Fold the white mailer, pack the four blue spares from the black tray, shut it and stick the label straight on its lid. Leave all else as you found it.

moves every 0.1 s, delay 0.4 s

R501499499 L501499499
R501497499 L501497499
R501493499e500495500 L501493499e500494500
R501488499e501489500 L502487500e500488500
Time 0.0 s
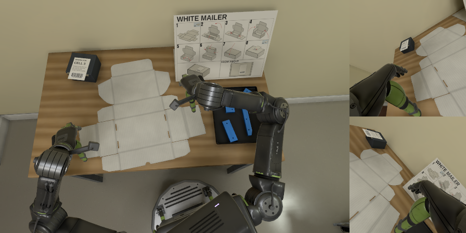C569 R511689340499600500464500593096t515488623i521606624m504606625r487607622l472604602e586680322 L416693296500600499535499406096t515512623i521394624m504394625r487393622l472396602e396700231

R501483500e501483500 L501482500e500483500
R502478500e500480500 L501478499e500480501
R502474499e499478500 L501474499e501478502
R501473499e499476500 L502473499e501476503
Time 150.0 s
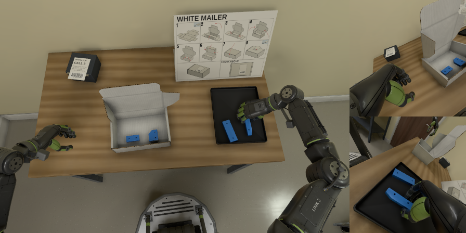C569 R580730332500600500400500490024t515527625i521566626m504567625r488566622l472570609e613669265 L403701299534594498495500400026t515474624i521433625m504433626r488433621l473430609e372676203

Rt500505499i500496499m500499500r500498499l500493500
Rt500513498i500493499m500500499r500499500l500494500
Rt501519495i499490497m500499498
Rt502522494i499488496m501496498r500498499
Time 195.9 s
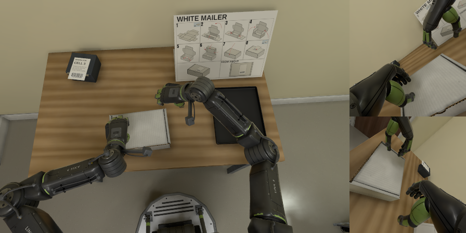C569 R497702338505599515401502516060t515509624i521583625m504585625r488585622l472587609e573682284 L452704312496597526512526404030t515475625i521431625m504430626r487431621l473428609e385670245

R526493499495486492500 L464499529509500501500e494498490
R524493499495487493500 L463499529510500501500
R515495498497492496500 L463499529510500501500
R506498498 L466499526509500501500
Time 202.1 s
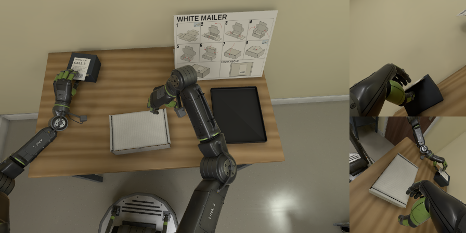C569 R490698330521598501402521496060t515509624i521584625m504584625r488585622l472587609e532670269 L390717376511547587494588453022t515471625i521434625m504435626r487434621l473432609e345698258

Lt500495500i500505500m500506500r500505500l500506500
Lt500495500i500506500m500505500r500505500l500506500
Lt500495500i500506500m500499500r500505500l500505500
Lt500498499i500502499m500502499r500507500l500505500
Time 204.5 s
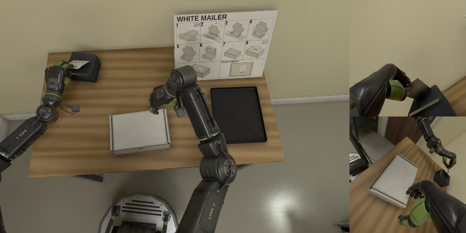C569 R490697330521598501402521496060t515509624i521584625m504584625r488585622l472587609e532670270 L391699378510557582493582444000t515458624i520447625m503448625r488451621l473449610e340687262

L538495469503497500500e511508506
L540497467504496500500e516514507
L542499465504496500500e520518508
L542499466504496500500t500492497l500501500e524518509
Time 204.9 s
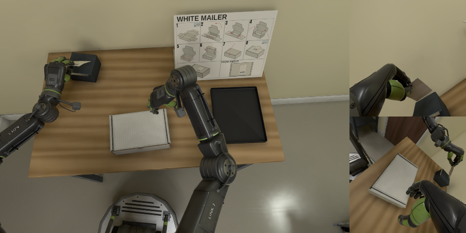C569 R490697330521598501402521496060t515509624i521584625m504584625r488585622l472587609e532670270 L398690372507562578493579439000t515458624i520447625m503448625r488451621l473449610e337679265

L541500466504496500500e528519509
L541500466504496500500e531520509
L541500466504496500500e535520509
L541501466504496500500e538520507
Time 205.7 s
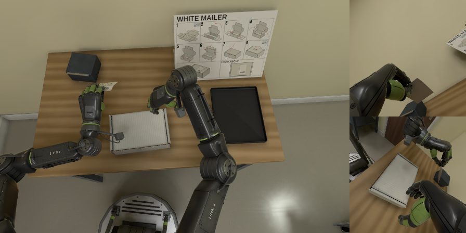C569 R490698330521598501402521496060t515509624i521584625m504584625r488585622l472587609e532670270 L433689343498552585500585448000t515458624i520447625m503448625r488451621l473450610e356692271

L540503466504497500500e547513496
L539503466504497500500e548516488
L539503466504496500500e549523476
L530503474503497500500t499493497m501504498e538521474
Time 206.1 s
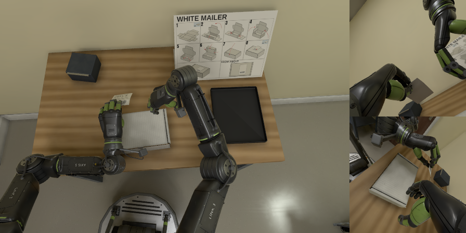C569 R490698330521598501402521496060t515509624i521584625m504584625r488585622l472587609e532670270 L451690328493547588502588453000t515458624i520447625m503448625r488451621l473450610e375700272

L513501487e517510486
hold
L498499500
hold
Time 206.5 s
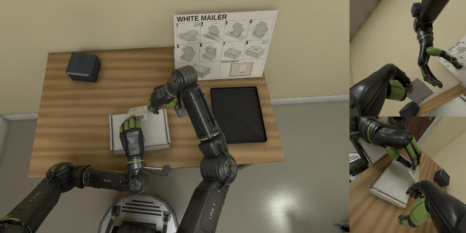C569 R491697330521598501402521496060t515509624i521584625m504584625r488585622l472587609e532670270 L468691314488541590505591459000t515458624i520447625m503448625r488451621l473450610e397708267

L500504499
L500513498
R493501497 L500518496
R480505494 L499518494
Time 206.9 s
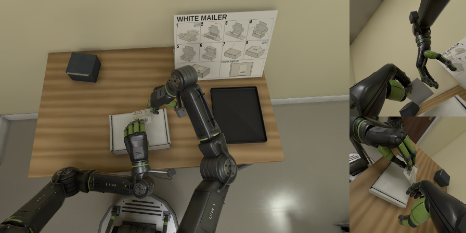C569 R490698330521598501402521496060t515509624i521584625m504584625r488585622l472587609e532670270 L469691313488541591505591460000t515459623i520447625m504448625r488451621l473450610e401711263

R471508492 L499516492
R469509491 L499515490e501511486
R474511492 L500514489e502513483
R480513494 L501515490
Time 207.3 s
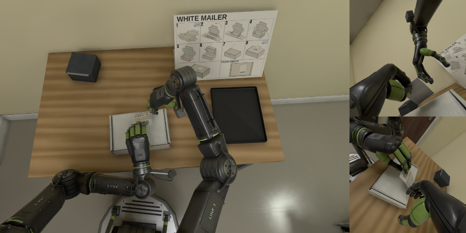C569 R489698329521598501402521496060t515509624i521584625m504584625r488585622l472587609e532670270 L470697312488541591505591460000t515459623i520447625m504448625r488451621l473450610e401712261

R488515496 L501515492
R495516498 L500515493
R499515499 L500512494
R499513499
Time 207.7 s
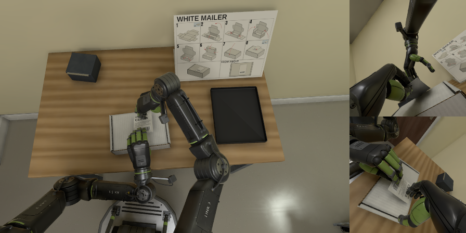C569 R477703326521598501402521496060t515509624i521584625m504584625r488585622l472587609e528675270 L470704308488541590505591460000t515459623i520447625m504448625r488451621l473450610e400717255

R499509499
L499499499
R501507499m500502501
Rm500503501
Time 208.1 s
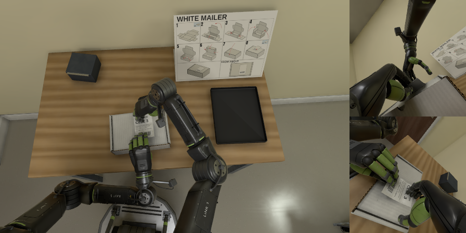C569 R475710326520598501402520496059t515509624i521584625m504584625r488585622l472587609e527678269 L471710305488541591505591460000t515459623i520447625m504448625r488451621l473450610e400719252

Ri500503501
Rm500504501
Ri500504501 Lt500494498i500503499m500503498
R501509499m500505501 L499498499t500498500i500501500m500501500
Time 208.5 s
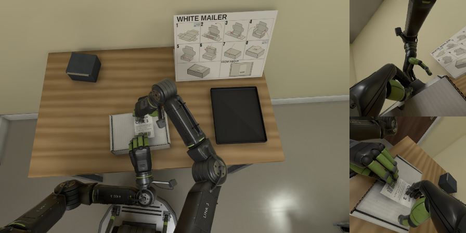C569 R474710326519598502402519496058t515509624i521582625m504582625r488585622l472587609e527679269 L471710305488541591505591460000t515459623i520447625m504448625r488451621l473450610e400719252

R501510499i500505501 L499497499t500501500i500499500m500499500r500499500l500499500
L499496500t500503500i500497500m500497500r500496500l500496500
Ri500506500m500505501 Lt500505500i500495500m500495500r500494500l500495500
R501511499499500497500i500507500m500505501 L500497499t500509500i500493500m500491500r500491500l500489500
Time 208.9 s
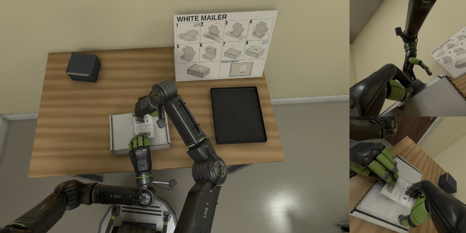C569 R474710326519598502402519496058t515509624i521582625m504583625r488585622l472587609e527679269 L471710305488541591505591460000t515459623i520447625m504447625r488451621l473450610e400719252

L500497499t500509500i500494500m500493500r500492500
Ri500508500 L500497498t500508500r500492501l500495499
Rm500506501 L500498496i501498501l500495500
L500498495
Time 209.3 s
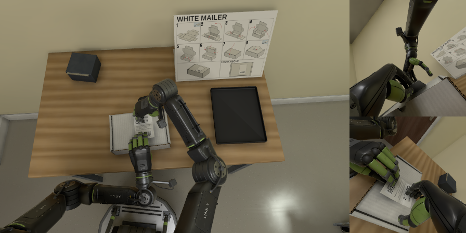C569 R474710326518598502402518496058t515509624i521582626m504583625r488585622l472587609e527679269 L471710305488541591505591460005t515463624i520443625m504443625r488447621l473446610e400719252

Ri499509500 L500498494
L500499493500500500500t500499500
Ri499509500 L501499493t499498500
Ri499510500m499506502 L501499493t499498500
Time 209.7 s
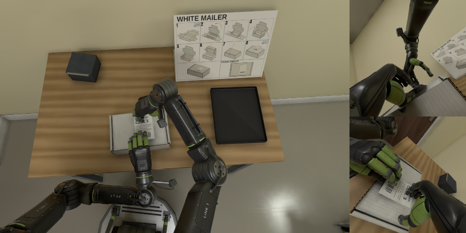C569 R474710326518598501402518495058t515509624i521582625m504584625r488585622l472587609e527679269 L471709305488541591505591460020t515473624i521438625m504438625r488438622l473437609e401719252

L501498493t499498499
L501498492t499497499
Ri499511500m499506502 L501499492
L501498492t499497499
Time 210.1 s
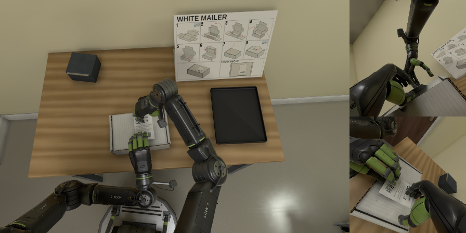C569 R474710326518598501402518495059t515509624i521583625m504584625r488585622l472587609e527679269 L471709304487540591505592460020t515473625i521438626m504438625r488437622l473435610e401719252

Rm499506502 L501498492t500497499
L501498492
Ri499510499 L501498492
L501498491t499497499
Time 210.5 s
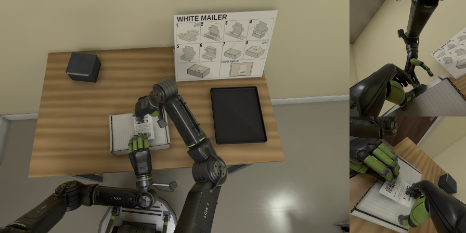C569 R474710326518598501402518495059t515509624i521584626m504584625r488585622l472587609e527679269 L471709303487540591505592460018t515471625i521438626m504438625r488437622l473435610e401719251

L501499491
L501499493t500499500
L499500498
L499500500
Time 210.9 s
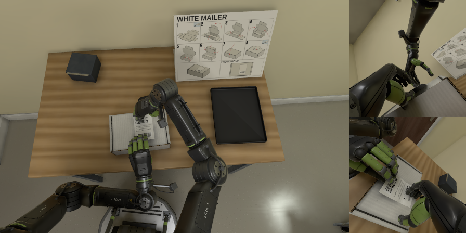C569 R475710326518598502402518495060t515509624i521584625m504584625r488585622l472587609e527679269 L471709302487540591505592460017t515470625i521438626m504438625r488437622l473435610e401720251

Ri501508500
hold
Rm500506502
Ri501507500
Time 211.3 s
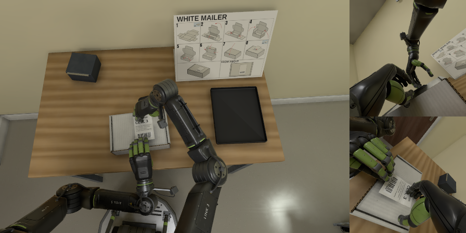C569 R475710326518598502402518495061t515509624i520586625m503585625r488585622l472587609e527679269 L472709299488540591505591460015t515468624i521438626m504438625r488437622l473435610e402720250

hold
Rm500506501 L498500501
L496500501
L497500501
Ri501506500
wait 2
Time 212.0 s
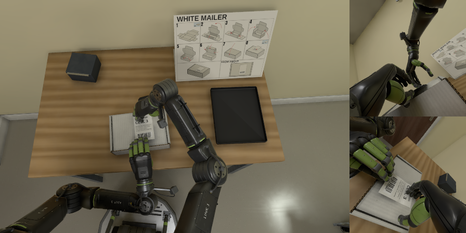C569 R475710326518598502402518495061t515509624i521585625m504584625r488585622l472587609e527679269 L471709299488541591505591460015t515468624i521438626m504438625r488437622l473435610e402720250

L498499491
R501509498i501505500 L497497483
R501503496 L490492481e494507488
R501495493 L482488483e486511480
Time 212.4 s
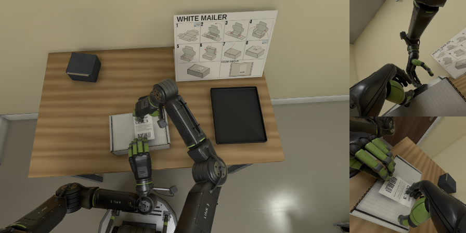C569 R475710326518598502402518495061t515509624i521585625m504585625r488585622l472587609e527679269 L471709299488541591505591460015t515468624i521438626m504438625r488437622l473435610e401720250

R501492487i500503500 L472487489499500500500e478511480
R502491481i499497500m500501501 L466488495
R502496479i499495500m500496499 L463489499499500500500
R502502482i500495500m500495499 L462490502498500499500
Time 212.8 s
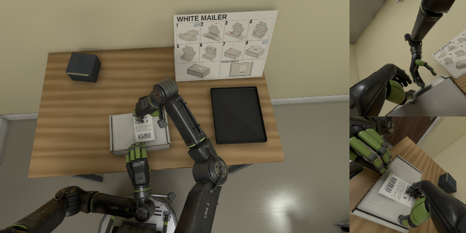C569 R475710325519598501402519496063t515509624i522589625m504587625r488585622l472587609e527679269 L468707293488541590505591460015t515468624i521438626m504438625r488437622l473435610e400722247

R501508489i500497500m500496499 L461491504497500499500
R500511495m500498500 L462492506497499500500e467500490
R499507498 L467491512498499500500e473499492
L473490518498500500500e478495503
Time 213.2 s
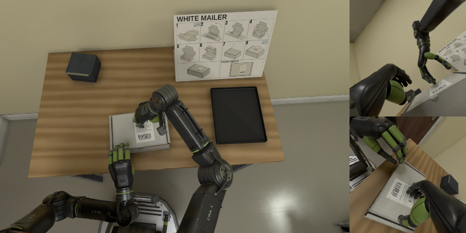C569 R476708318521598501402521495063t515509624i521586625m504588626r488585622l472587609e531680266 L454702291488543589505590457015t515468624i521438626m504438625r488437622l473435610e388725242

R501504499 L481488527498500499500e485491514
R501503498i500502500 L488488531498500499500e492490517
R502496494 L494492520e497493511
R502489487
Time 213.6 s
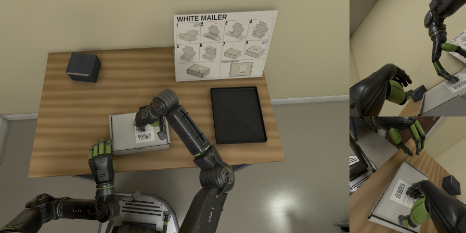C569 R476710316520598502402520496059t515509624i521583625m504583625r488585622l472587609e533683264 L439699296488547587506588453015t515468624i521438626m504438625r488437622l473435610e374724239

R502489479 L500498498500500500500t500501500
R503497474
R502508481
R501514492i500499500
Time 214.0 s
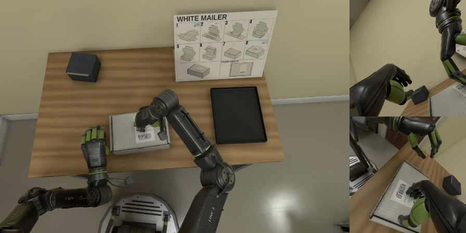C569 R477709315520598501402520496060t515509624i521585625m504584626r488585622l472587609e534683264 L434695306489550586506587451015t515468624i521438626m504438625r488437622l473435610e369721245

R500510499
L499500500
hold
Ri500501501
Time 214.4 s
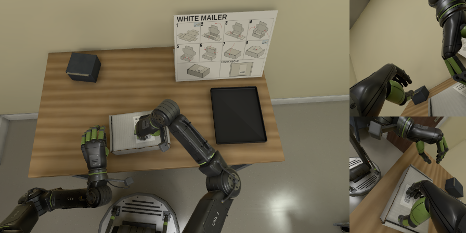C569 R478710306521598501402521496060t515509624i521585625m504584626r488585622l472587609e538685260 L434695305489550586506587451016t515469624i521438626m504438625r488437622l473435610e369721245

Rm500503501
hold
Ri500502500
Rm500503500
hold
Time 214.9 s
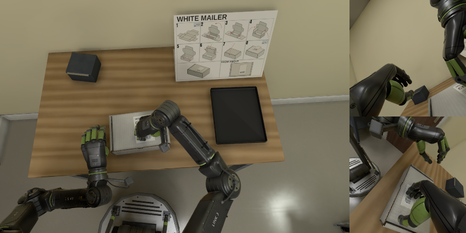C569 R477711306519598501402519495059t515509624i521583625m504583625r488585622l472587609e539686260 L434695306489550586506587451016t515469624i521438626m504438625r488437622l473435610e369721245

Ri500502500m500504500
L500499499
Ri500502500 L501499498
Rm500503501
Ri500503500
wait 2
R501487499 L499500499500499500500t500512500i500488500m500488500r499488500l500488500
R503471499500501499500m499503502 Lt500522500i500480500m500483500r500480500l499481500
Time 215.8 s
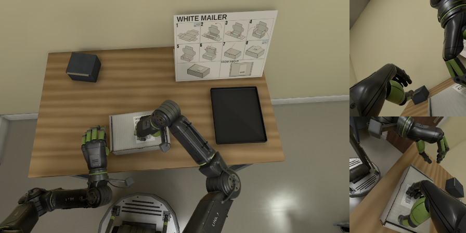C569 R477711307519598501402519495060t515509624i521584625m504584625r488585622l472587609e539686260 L434695305489550586506587451016t515469624i521438626m504438625r488437622l473435610e370721245

R508467500501504501500i500499500m500499500 L499499499i500480500l499482500
R516475499502508503500 Lm500488500r500488500l500490499
R524483498502512505500m500498499 Ll500495499
R530489498502514507500i500499500
R532492499502515507500m500499500 Ll500499500
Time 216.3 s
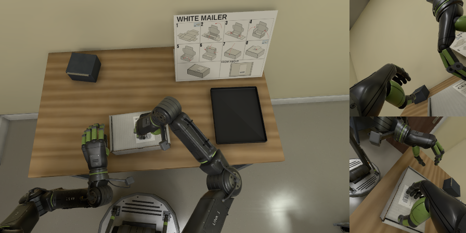C569 R478703307520598501402520497063t515509624i521586625m504587626r488585622l472587609e539683261 L434696306488550586507587451044t515484624i521423626m504425625r488423622l472421610e370721244

R532493499503515507500
R531493499503515507500e526499472
R530493498502515507500
R531492498502515507500
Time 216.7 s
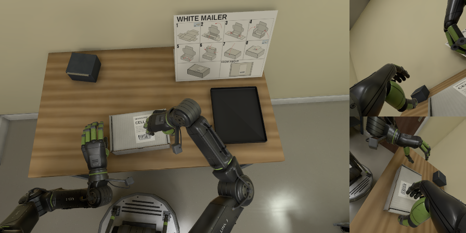C569 R489697306511599501402511515061t515509624i521585625m504585625r488585622l472587609e547682255 L434695305488550586507587451060t515491624i521416626m504416625r488415622l472413609e370721244

R531492498503515507500
R531493499503515507500
R531493498503515507500
R531492498503515507500
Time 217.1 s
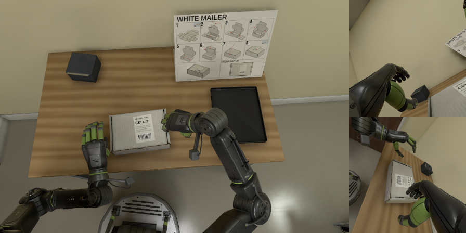C569 R503694306501600503407499538060t515509624i521585625m504584625r488585622l472587609e558682243 L434695305488550586507587451060t515491624i521416626m504416625r488415622l472413609e370721244

R528493498502514506500
R516495499501509504500
hold
R499499500
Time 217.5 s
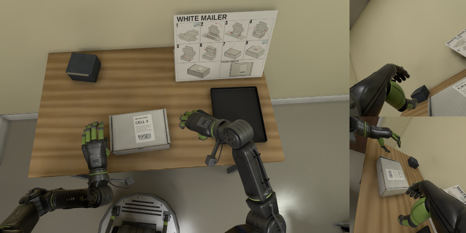C569 R517691306491599509419487558060t515509624i521585625m504584625r488585622l472587609e566681230 L434695305488550586507587451060t515491624i521416626m504416625r488415622l472413609e370721244

hold
hold
hold
R498499498 L499499498
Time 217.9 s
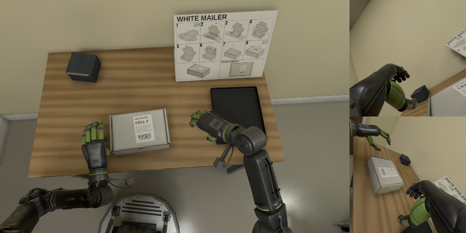C569 R523690306487598512427482566060t515509624i521585625m504584625r488585622l472587609e570679223 L434695305488550586507587451060t515491624i521416626m504416625r488415622l472413609e370721244

hold
R498499499
hold
L499499499
hold
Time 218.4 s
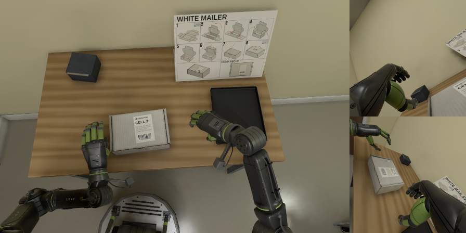C569 R523690306487598512427482566060t515509624i521585625m504584625r488585622l472587609e570679223 L434695305488550586507587451060t515491624i521416626m504416625r488415622l472413609e370721244

L492496506498500500500
L479491519494500499500
L470488529491500498500e479485514
L467487531490500498500e478482516
L467487531490500498500e479482515
L468487531490500498500e480481514
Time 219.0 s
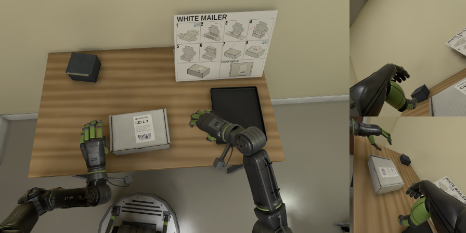C569 R523690306487598512427483566060t515509624i521585625m504584625r488585622l472587609e570679223 L432695307488552585507585448060t515491624i521416626m504416625r488415622l472413609e369721245

L469486530490500499500
L468487530490500498500
L475490523492500498500
L487494511
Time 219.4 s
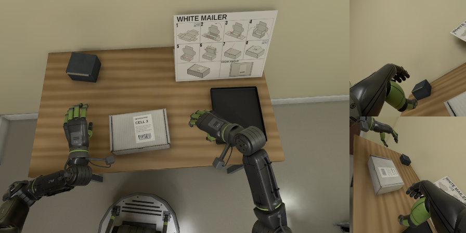C569 R523690306487598512427483566060t515509624i521585625m504584625r488585622l472587609e570679223 L418690322490565576509576436060t515491624i521416626m504416625r488415622l472413609e360714251

hold
hold
hold
hold
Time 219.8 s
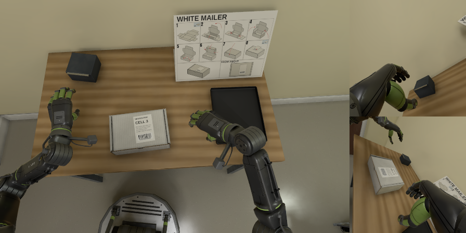C569 R523690306487598512427483566060t515509624i521585625m504584625r488585622l472587609e570679222 L407686333491574566510567426060t515491624i521416626m504416625r488415622l472413609e353706256

L499500499
L499501500
hold
hold
hold
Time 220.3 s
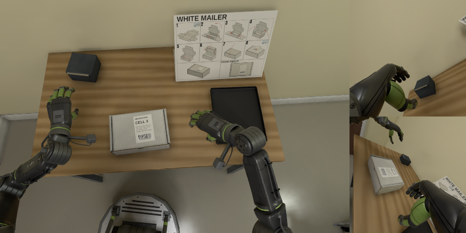C569 R523690306487598512427483566060t515509624i521585625m504584625r488585622l472587609e570679222 L407686333491574566510567427060t515491624i521416626m504416625r488415622l472413609e353706256

hold
hold
hold
hold
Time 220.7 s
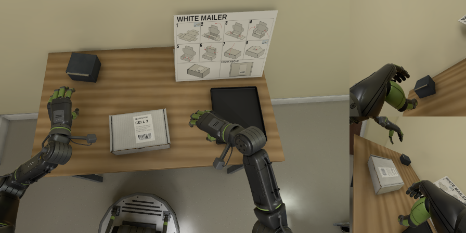C569 R523690306487598512427483566060t515509624i521585625m504584625r488585622l472587609e570679222 L407687333491574566510567427060t515491624i521416626m504416625r488415622l472413609e353706256

hold
hold
hold
hold
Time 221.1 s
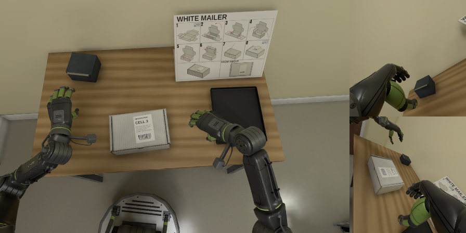C569 R523690306487598512427483566060t515509624i521585625m504584625r488585622l472587609e570679222 L407687333491574566510567427060t515491624i521416626m504416625r488415622l472413609e353706256

hold
hold
hold
hold
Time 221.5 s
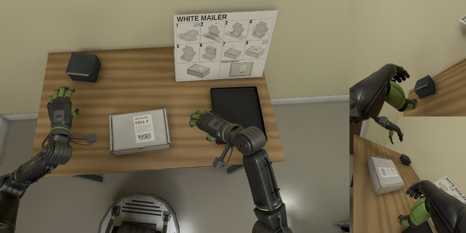C569 R523690306487598512427483566060t515509624i521585625m504584625r488585622l472587609e570679222 L407687333491574566510567427060t515491624i521416626m504416625r488415622l472413609e353706256

done
